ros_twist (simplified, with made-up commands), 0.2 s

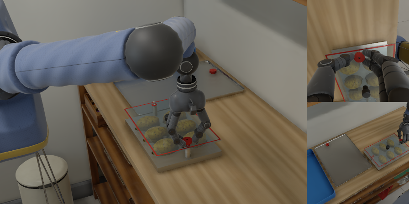R 580 -332 90, 0 0 -100, -98 21 0, 21, tips 0 -21 176, 15 22 178, -15 24 178. Base. Camera 68 -1606 958, 27 84 -47, 94 -33 -6

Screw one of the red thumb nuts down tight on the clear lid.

twist: {linear: {x: -0.005, y: -0.004, z: 0.000}, angular: {x: 0.01, y: 0.00, z: -1.75}}
gripper: {position: 0.006}
thumb: {thumb_x: 0.000, thumb_y: 0.000, thumb_z: 0.000}
index: {index_x: 0.000, index_y: 0.000, index_z: 0.000}
middle: {middle_x: 0.000, middle_y: 0.000, middle_z: 0.000}
cmd_vel: {linear: {x: 0.000, y: 0.000}, angular: {z: 0.00}}
